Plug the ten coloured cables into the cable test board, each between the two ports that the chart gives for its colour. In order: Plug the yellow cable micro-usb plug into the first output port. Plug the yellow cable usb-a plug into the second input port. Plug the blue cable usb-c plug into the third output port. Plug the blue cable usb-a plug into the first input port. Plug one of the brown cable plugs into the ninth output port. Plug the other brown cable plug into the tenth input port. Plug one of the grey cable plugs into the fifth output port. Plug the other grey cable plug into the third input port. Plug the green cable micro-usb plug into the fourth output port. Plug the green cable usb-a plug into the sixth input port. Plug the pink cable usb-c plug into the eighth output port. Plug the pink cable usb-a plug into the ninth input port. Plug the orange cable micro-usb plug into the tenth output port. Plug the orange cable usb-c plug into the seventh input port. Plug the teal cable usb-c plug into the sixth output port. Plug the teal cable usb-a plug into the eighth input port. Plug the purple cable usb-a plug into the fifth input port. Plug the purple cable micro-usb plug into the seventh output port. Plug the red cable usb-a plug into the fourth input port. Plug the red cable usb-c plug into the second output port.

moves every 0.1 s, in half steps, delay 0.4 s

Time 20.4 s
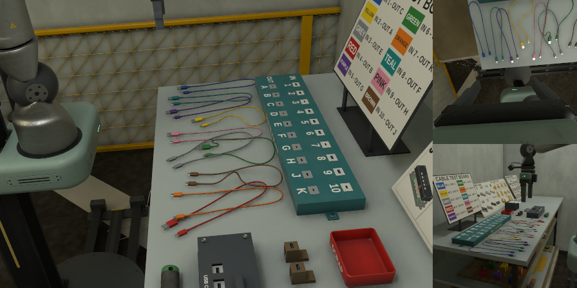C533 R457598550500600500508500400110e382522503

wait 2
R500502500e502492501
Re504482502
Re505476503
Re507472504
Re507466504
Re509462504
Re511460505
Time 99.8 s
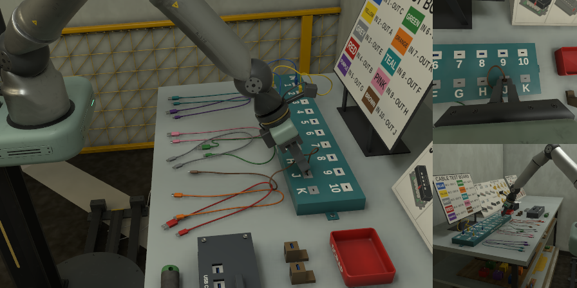C533 R539650452546588492509486401010e447536467

hold
hold
hold
hold
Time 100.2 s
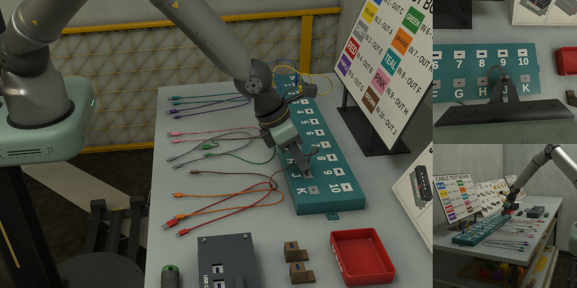C533 R539650452546588492509486401010e447536467

hold
hold
hold
hold
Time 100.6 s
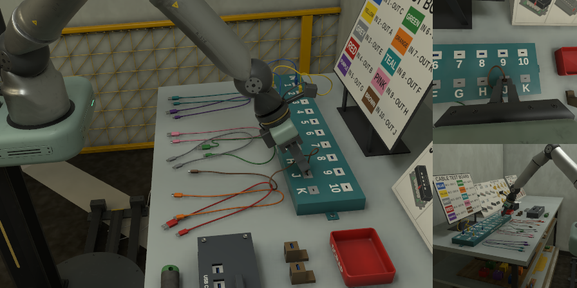C533 R539650452546588492509486401010e447536467

hold
hold
hold
hold
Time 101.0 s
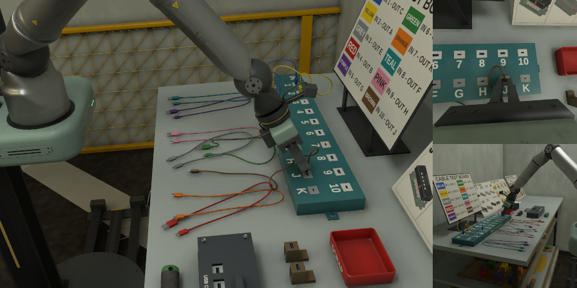C533 R539650452546588492509486401010e447536467

hold
hold
hold
hold
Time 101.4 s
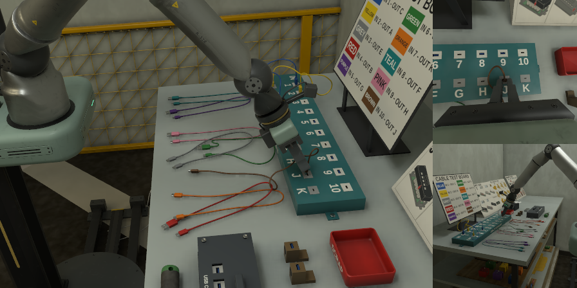C533 R539650452546588492509486401010e447536467

hold
hold
hold
hold
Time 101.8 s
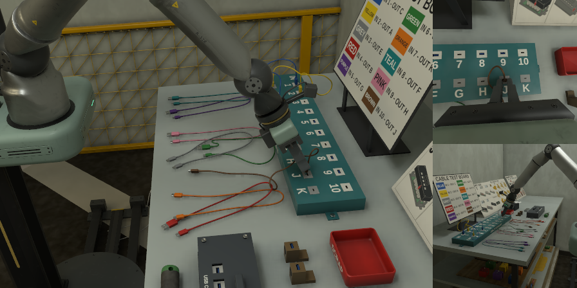C533 R539650452546588492509486401010e447536467

hold
hold
R501502498
R504500497
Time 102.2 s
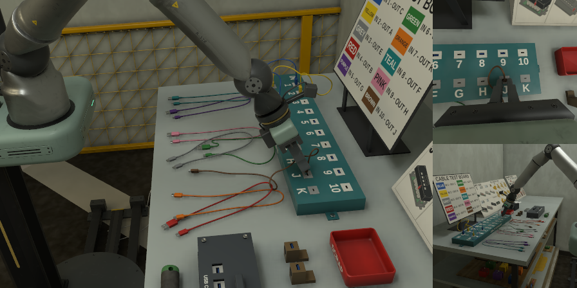C533 R539650452546588492509486401010e447536467

R505500498
R506500501
R506500501
R504502500
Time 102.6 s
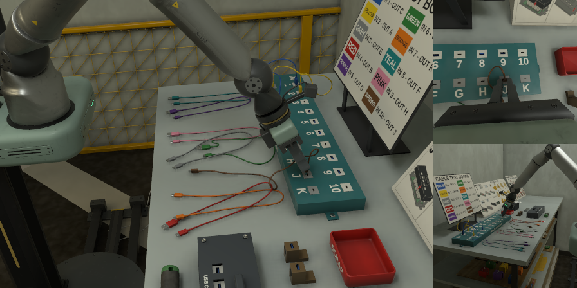C533 R540650452546589492509486401010e447536467

R503502504500500496500
R499502506500498491500
R496502507503498488500
R496502507509500487500
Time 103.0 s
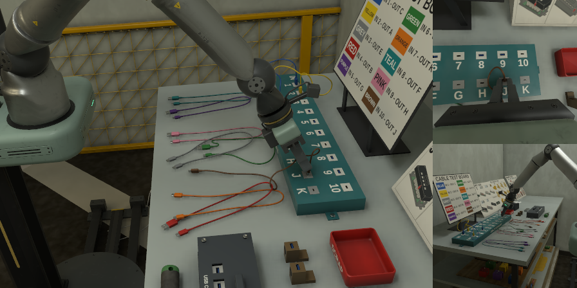C533 R541650452545589492509486401010e448537467

R496504505513498482500
R496506505517498479500
R497508501517498488500
R498510499514498498500
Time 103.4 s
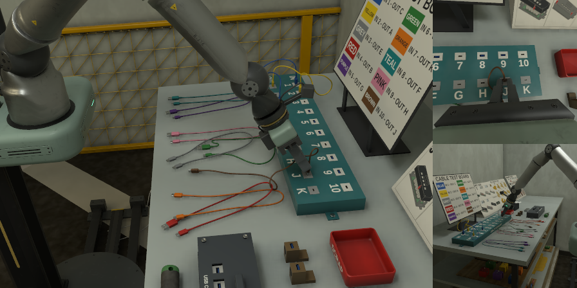C533 R540650452553585494508488401010e446536466

R501512498510500503500
R501516498
R501518498500500504500
R503520499499500506500
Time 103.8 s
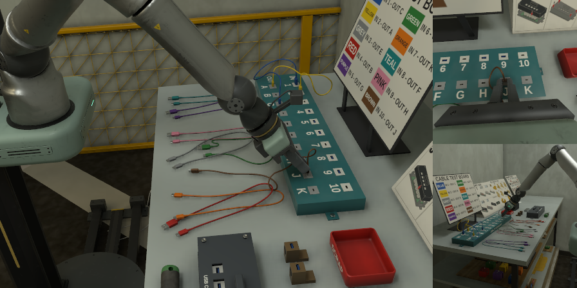C533 R540651452561579504508499400010e440540452

hold
R500516500
hold
hold
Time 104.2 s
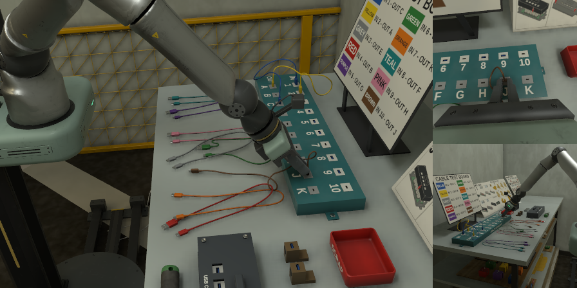C533 R540652452559580505508499400010e441541451

hold
R500510500501500503500
R500506500502500501500
R500500500501500498500
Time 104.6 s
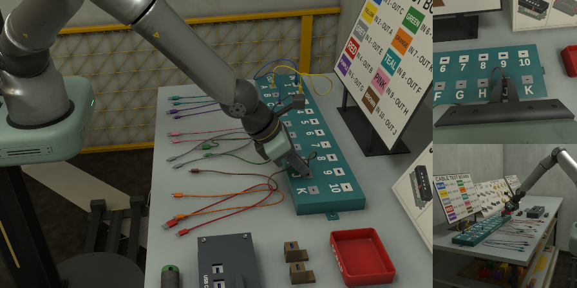C533 R540652452560580505508499400010e441541451

R500496500
hold
hold
hold
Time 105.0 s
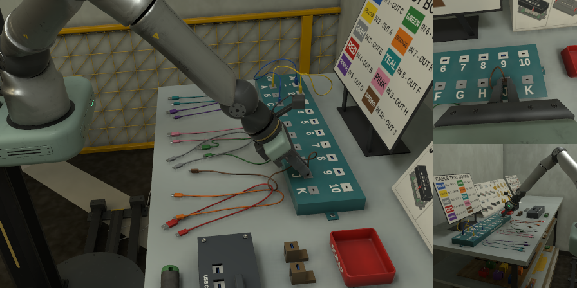C533 R540652452560580505508500400010e440542450

hold
hold
R500496500501500498513
R500498500
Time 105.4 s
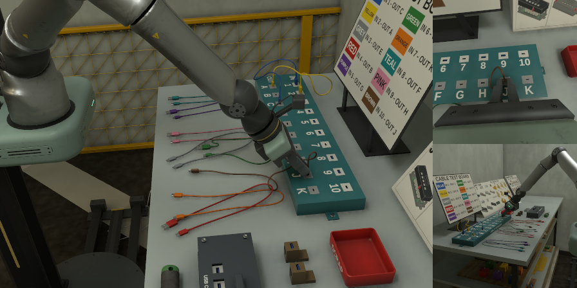C533 R540652452560580505508500400010e440541450

hold
R498502499
R496494500
R491484500
